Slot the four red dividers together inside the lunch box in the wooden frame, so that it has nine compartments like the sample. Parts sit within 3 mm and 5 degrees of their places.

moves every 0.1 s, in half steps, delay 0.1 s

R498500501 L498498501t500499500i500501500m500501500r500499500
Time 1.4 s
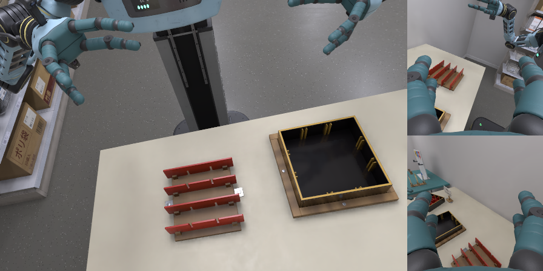C554 R446568335583507445445498416112t519434631i519566631m481566631r481434631e346609393 L536593375407507463463473589112t519566631i519434631m481434631r481566631e560623458

L489506496t500488500i500512500m500512500r500488500
L476516486500502497500
R498498504 L454530470500504487500t500489500i500511500m500511500r500489500
L433544454501508476500t500489500i500511500m500511500r500489500
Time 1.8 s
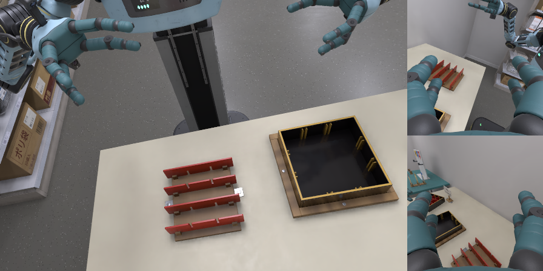C554 R447568335583507445445498416112t519434631i519566631m481566631r481434631e346609393 L533595373407509464463473589094t519554631i519445631m481445631r481555631e560623457

L418554445500510464500t500489500i500511500m500511500r500489500
L413558441502512458500t500489500i500511500m500511500r500489500e550456453
L412556440501514453500t500489500i500511500m500511500r500489500
L412556440503516452500t500489500i500511500m500511500r500489500
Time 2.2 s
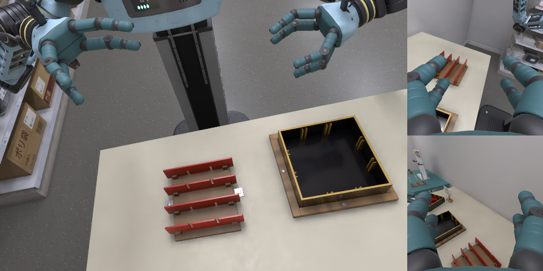C554 R446568335583507445445498416112t519434631i519566631m481566631r481434631e346609393 L521603365408526470465479591072t519543631i519455631m481455631r481545631e564620452

L412556440501516453500t500489500i500511500m500511500r500489500
L413558441500514452500t500488500i500511500m500511500r500489500
L416558442500512452500t500488500i500512500m500512500r500488500e527430389
L420558444501512453500t500488500i500512500m500512500r500488500e493480378
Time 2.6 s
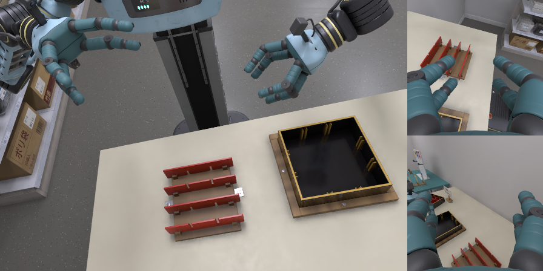C554 R446568335583507445445498416112t519434631i519566631m481566631r481434631e346610393 L505614353417552481470487595043t519528632i519469632m481469632r481531632e576604434

L420558444501512453500t500494500i500512500m500512500r500488500e460526369
L416558442500514452500t500495499i500506499m500506499r500494499
L413558441500514452500
L411560443499514450500t500493498i500508497m500508497r500492497
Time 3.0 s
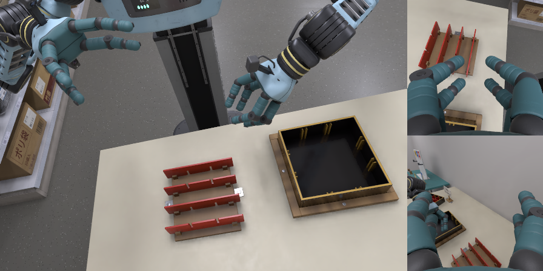C554 R446568335583507445445498416112t519434631i519566631m481566631r481434631e346609393 L493625344432572488475493597026t519520631i519478631m481478631r481522631e568609413

L411562443500514452500t500500501i500501500m500501500r500499500
L413566444500514449500t500496499i500508498m500508498r500492498
L414570446502514450500t500503501i500499501m500499501r500501501
L417576446500514452500
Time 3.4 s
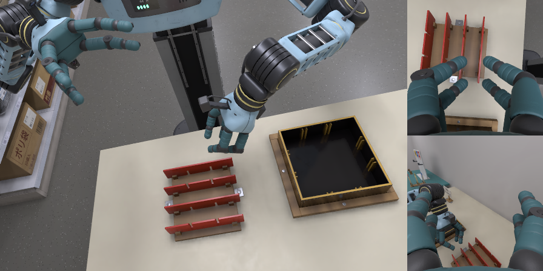C554 R446568335583507445445498416112t519434631i519566631m481566631r481434631e346609393 L479636334453588494482497598017t519517630i519483630m481483630r481517630e552610393

L424582453499512460500
L436588461499510470500
L455584472498506481500
L476574486
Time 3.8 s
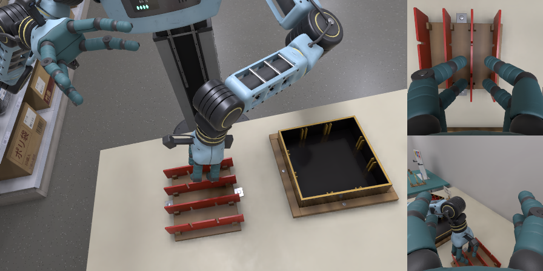C554 R446568335583507445445498416112t519434631i519566631m481566631r481434631e346609393 L469651326471596498488499599022t519520631i519481631m481481631r481519631e537610383

L491560495
L500550500
L500538503
hold
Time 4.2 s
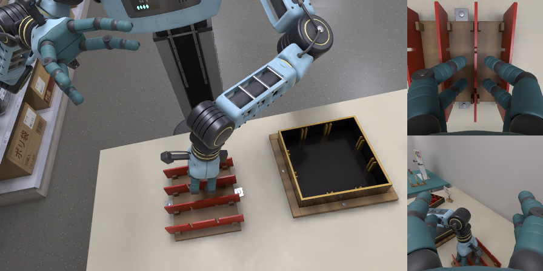C554 R446568335583507445445498416112t519434631i519566631m481566631r481434631e346609393 L468660326472596497489500599023t519520631i519481631m481481631r481519631e535613383

hold
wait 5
L502498503
hold
hold
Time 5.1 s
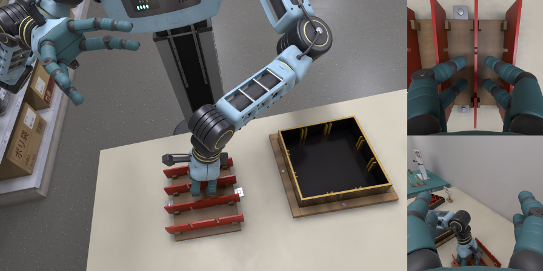C554 R446568335583507445445498416112t519434631i519566631m481566631r481434631e346609393 L467661326472596497489500599023t519520631i519481631m481481631r481519631e535613383

hold
L508504504t500495500i500504500m500504500r500496500
L514510502
L514512502t500495500i500504500m500504500r500496500
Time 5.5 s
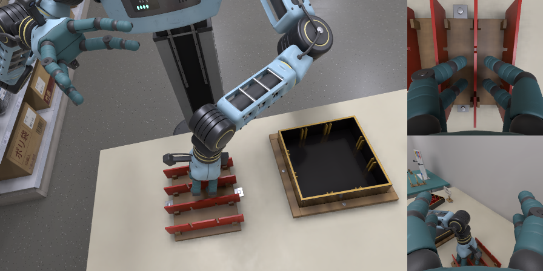C554 R446568335583507445445498416112t519434631i519566631m481566631r481434631e346609393 L468661326472596497489500599017t519517631i519483631m481483631r481517631e536613384

Lt500495500i500504500m500504500r500496500
L505504503t500495500i500504500m500504500r500496500
Lt500495500i500504500m500504500r500496500
Lt500495500i500504500m500504500r500496500
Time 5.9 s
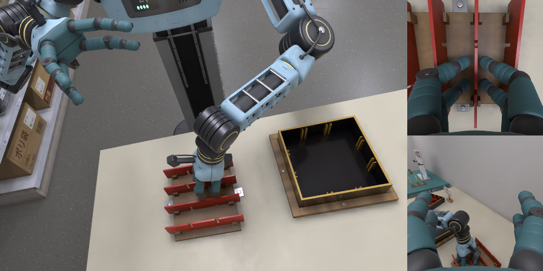C554 R446568335583507445445498416112t519434631i519566631m481566631r481434631e346609393 L470663326472596497489500599009t519512631i519487631m481487631r481513631e536613384

L501496502t500495500i500504500m500504500r500496500
L501482502t500495500i500504500m500504500r500496500
L501466502t500499500i500504500m500504500r500496500
L504438502i500499500m500499500r500496500e504486492
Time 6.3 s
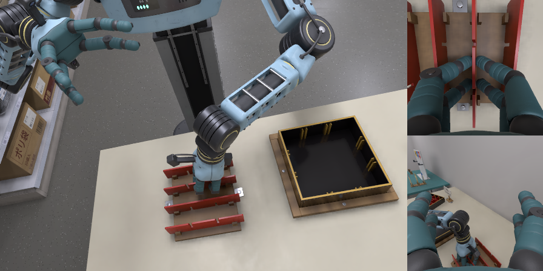C554 R446568335583507445445498416112t519434631i519566631m481566631r481434631e346609393 L470661326472596497489500599001t519507632i519490632m481490631r481509631e537613384

L512418503t500497499i500502499m500502499r500499500e508480491
L544416504t500486493i500517491m500517491r500484491
L579432504t500477487i500532480m500532480r500471481
L612458503503500500500t500472481i500540469m500539470r500463470
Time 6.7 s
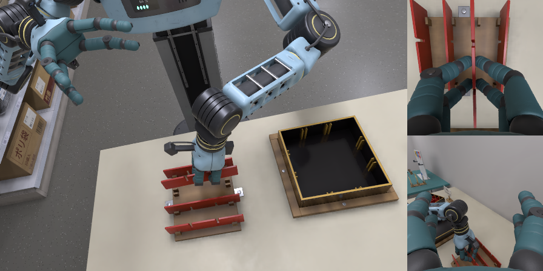C554 R446568335583507445445498416112t519434631i519566631m481566631r481434631e346609393 L473649326472596496488500599000t519505631i519490631m481492630r481507630e538610383

L628478503t500474482r500464471
L633492504m500537471
L635498506
L633500507
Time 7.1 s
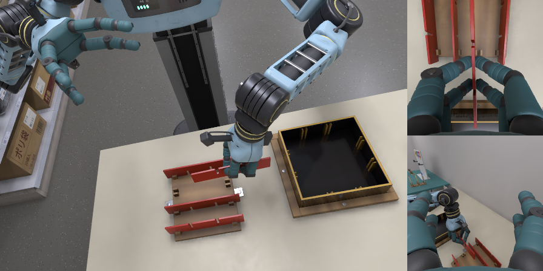C554 R446568335584507445445498416112t519434631i519566631m481566631r481434631e346609393 L496646327471596498488499599000t519504630i519491631m481493630r481506630e553607391

L633498504502500499500
L633500504
L633498504
L632500505503498500500
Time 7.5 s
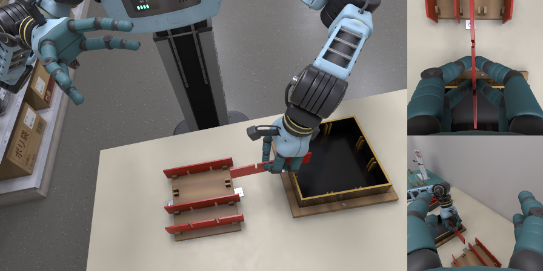C554 R446568335583507445445498416112t519434631i519566631m481566631r481434631e346609393 L515646327471596498489498599000t519504630i519491631m481493630r481506630e561604397

L632498505
L629502505
L621506504
L596514505
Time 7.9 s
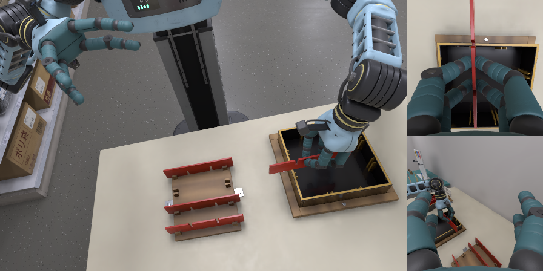C554 R446568335583507445445498416112t519434631i519566631m481566631r481434631e346609393 L539646328471596499488497599000t519504630i519491631m481493630r481506630e568600404

L568518505
L537514504
hold
hold
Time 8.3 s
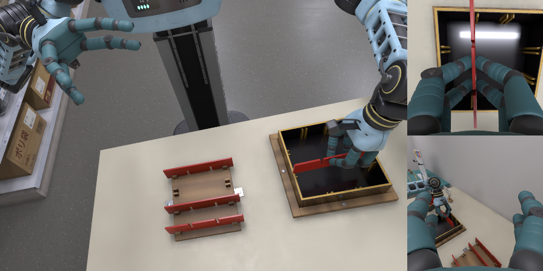C554 R446568335583507445445498416112t519434631i519566631m481566631r481434631e346609393 L548649329471596499488497599000t519504630i519491631m481493630r481506630e569599406

L498500501
hold
hold
L504498505495506497500
L508498507489510496500
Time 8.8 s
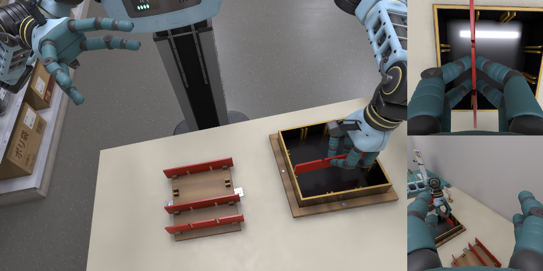C554 R446568335583507445445498416112t519434631i519566631m481566631r481434631e346609393 L548649329471596499488497599000t519504630i519491631m481493630r481506630e569599406

L509498508
Lt500475484
L502506503
L498516501
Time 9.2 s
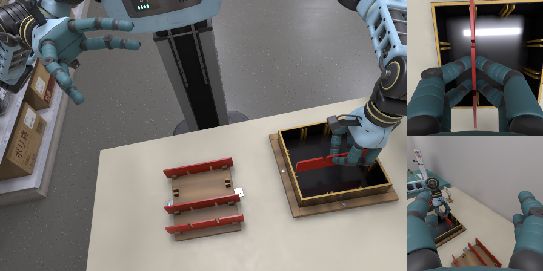C554 R446568335583507445445498416112t519434631i519566631m481566631r481434631e346609393 L550649329473596496492502600000t519505630i519491631m481493630r481506630e570599408

L498524501
L498528501
L500534503
L500544503
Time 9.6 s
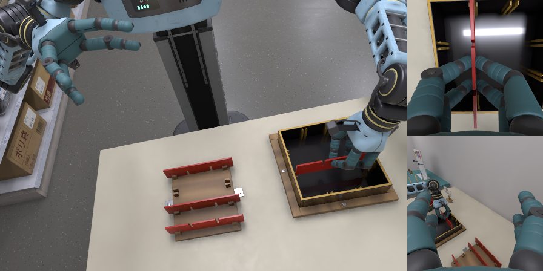C554 R446568335583507445445498416112t519434631i519566631m481566631r481434631e346609393 L550654329473596496492502600000t519505630i519491631m481493630r481506630e570600408

L498550501
L498550501
L498540501
L500530503497500500500
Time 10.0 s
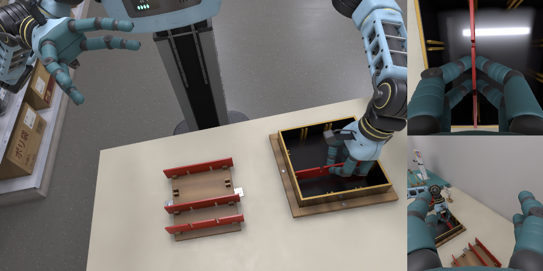C554 R446568335583507445445498416112t519434631i519566631m481566631r481434631e346609393 L550662329472596496492502600000t519505630i519491631m481493630r481506630e569603408

L500516503
hold
hold
hold
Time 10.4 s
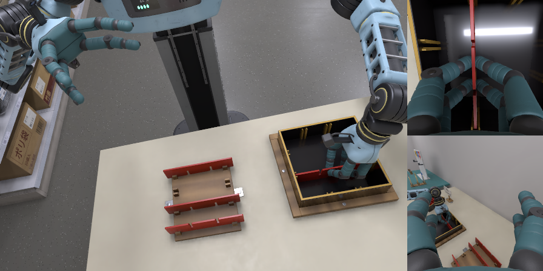C554 R446567335583507445445498416112t519434631i519566631m481566631r481434631e346609393 L550664329473596495492503600000t519504630i519491631m481493630r481506630e569603408

L498502501
hold
Lt500487493i500522488m500521488r500479488
L498500501t500499500i500499500m500499500r500499500
Lt500502500i500498500m500498500r500502500
L498498501t500504500i500496500m500496500r500504500
L498490501t500511500i500491500m500491500r500510500
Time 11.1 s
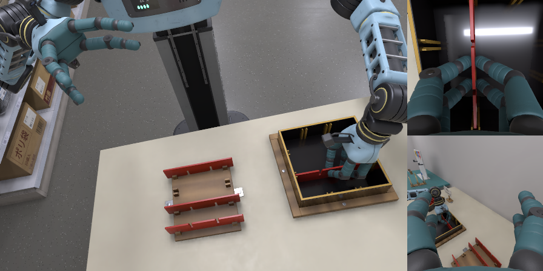C554 R446568335583507445445498416112t519434631i519566631m481566631r481434631e346609393 L550664329473596495492503600003t519507631i519488631m481490631r481509631e569603408

L500472503t500513500i500490500m500489500r500512500
L498448501t500509500i500495500m500493500r500508500
L496428501m500497500r500503500
L472424494
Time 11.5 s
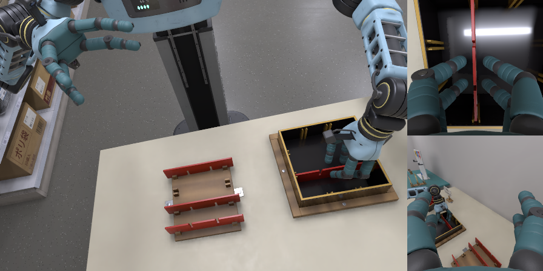C554 R446568335583507445445498416112t519434631i519566631m481566631r481434631e346609393 L550657329473596495492503600021t519518631i519481631m481481631r481518631e570601408

L441432483501500502500e482500468
L405450470502500503500
L383470462502498503500
L372486458501498504500
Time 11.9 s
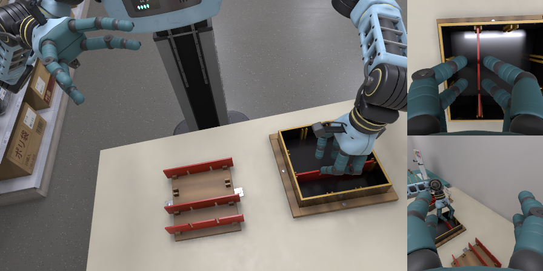C554 R446568335583507445445498416112t519434631i519566631m481566631r481434631e346609393 L540649326472596495492502600021t519518631i519481631m481481631r481518631e568601405

L370494458501498504500
L371496459
L371498459501498504500
L371498459499498506500
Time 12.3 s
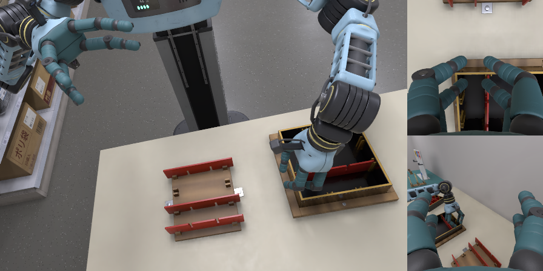C554 R446568335583507445445498416112t519434631i519566631m481566631r481434631e346609393 L516648317470595496491501600021t519518631i519481631m481481631r481518631e556604392

L371498459
L371498459498498504500
L371498459498498504500
L371502459499498506500
